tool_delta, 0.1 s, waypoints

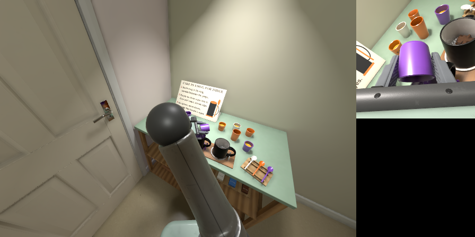R 166 506 535, 88 39 25, 10 37 -93, 51. Camera 667, 0 63 78, 100 0 0

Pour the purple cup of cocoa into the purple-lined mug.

R501500504497490502490
